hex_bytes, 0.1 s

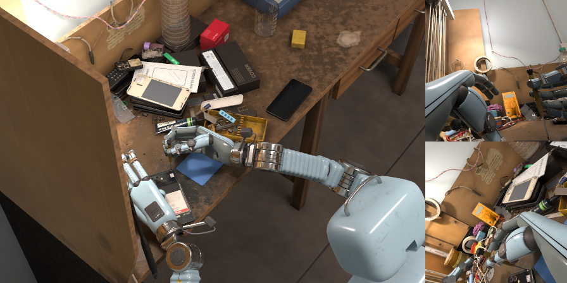R -100 1287 976, -86 -2 -50, -49 27 83, 5, tips 18 76 127, 24 94 124, 7 100 128, -11 108 123, -28 111 106. L -161 1323 919, -11 59 80, 60 68 -43, 108, tips 15 -30 126, 25 -155 128, 6 -155 127, -9 -63 72, -21 -61 62. Camera 2145, 0 79 61, 100 0 0

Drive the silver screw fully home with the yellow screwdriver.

8017FD7FD6DD8687FBFFF800800800800800800800800800800800800800800800801800801800800800000800800800800800800800800800800800800800800800
